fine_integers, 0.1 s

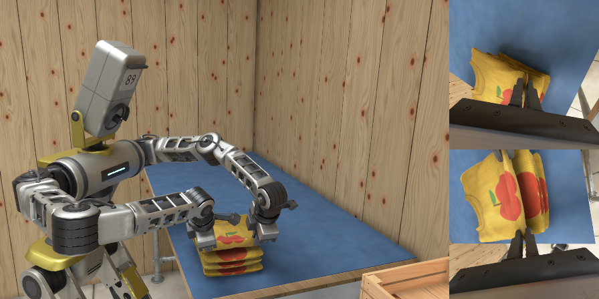R 403 26 92, -15 52 -84, 54 -67 -51, 7. L 515 118 91, -32 40 -86, 54 -67 -51, 8. Base. Camera 834 -800 611, -41 88 -25, 91 42 1
40252,2608,9202,-24495,-7859,-210,725,51490,11816,9098,-24734,-8744,2421,773,0,0,0

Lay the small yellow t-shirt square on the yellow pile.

40651,2022,8644,-24393,-7810,-148,702,51996,11222,8475,-24652,-8721,2463,751,0,-1,-4
